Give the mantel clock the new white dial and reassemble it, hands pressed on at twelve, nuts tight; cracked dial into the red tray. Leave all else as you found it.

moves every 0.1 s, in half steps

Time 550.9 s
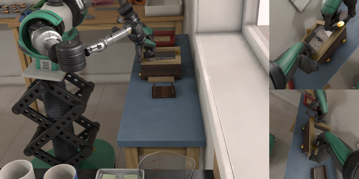C528 R500654602500600499548501588011t517528606i517565608m506544574r490540566l479539560e438607515 L504653643501600500410501543011t518472607i518435608m506456574r490460566l479461560e459591736

Rt500501499i501496498r500500499l500500499 L500500500i500501500
R500500500500502500500t501509497i502490495m500500497r500500497l500500498 L500500500500502500500t500495497i501506497m500500498r500500498l500500499
R499500498500520500500t502516493i503485491l501500497e495488497 L500500500500522500500t501487494i502512493m500500497r500500497l501500497
R497500500500554500500t502517493i503485492m500500497r500500497 L500500500501554502500t501490496i502510495m500500497r500500497e483500520
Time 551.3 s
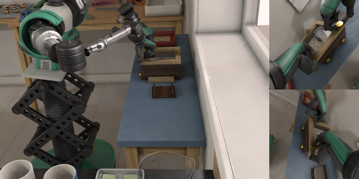C528 R500655602500600499553501585010t517528606i518563607m506544572r490540564l479539558e438606514 L504654643501600500413501549010t517472606i518437607m506456573r490460565l479461559e458592736

R496500498500578500500t502518492i503483491m500500497r500500497l501501497e495492497 L500500500500578503500t501492498i502508497m500500497r500500497l501499497
R496500498500586500500m500500497r500500497 L497500497498586501500t500491497i502511496m500500497r500500497l501499497e491508511
R496500498500588500500t506518492i502482491m500500497r500500497l501500498e524506516 L496500495497586500500t500490496i503513494m500500497r500500497
R497500497499588498500m500500497r500500497l500500498 L496500495500588500500t500488495i503515492m500500497r500500497l500500498e515534493
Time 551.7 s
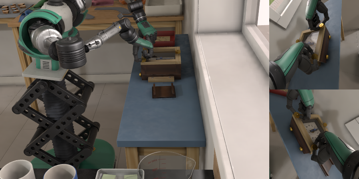C528 R500654603500600499591501541009t512530606i518563608m506544568r490540560l479540555e439604516 L505653643500600500453500588008t519470606i518436608m506456569r490460561l479460555e456593739

R496502495500594500500 L496500495500594500500t499486493i503517490m500500497r500499497l500500498e527564485
R496502495498600501500t510518491m500500497r500501497l500500498 L495502497500600500500t498484492i503519488m500500497l500500498
R496502495498608501500 L495502497500606503500m500500497r500499498l500499498
R493502498498614501500m501501497l500501498e577490589 L492502496501614502500r500499498
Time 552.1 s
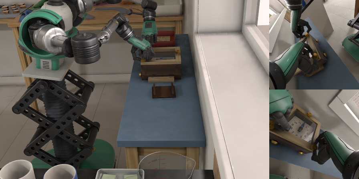C528 R500654602500600500596500473009t513530607i518563608m506544565r490541557l479540553e451604526 L505653642501600500521500598008t519469606i518436609m506456565r490459558l479460552e464603732

R493502501498616501500e571458600 L489502499501618502500m500499498l500499499
R494502505497612503500r499501499e555434597 L490500501501612502500
R494500505498576501500e531452565 L491500502501574502500r499499499l500499499
R494500502498532501500e512480529 L494500505501532502500
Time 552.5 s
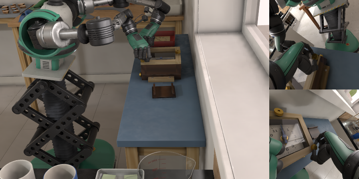C528 R500654602501600499555498416009t513530607i518563608m507545563r490542556l478541551e462595543 L504653640501600499580500560008t517469606i518436609m506455563r490458556l478459551e473605717

Rt508518490i504482490r500502499l500501500
hold
Rt507515492i503485492r500501500 Lt501488494i503516490r500499500
Rt503506498i501494498r500499500 Lt500495498i501507497
R494500502t500499500i500500501l500499500e500490503 L495498507t500501500i500499500r500501500
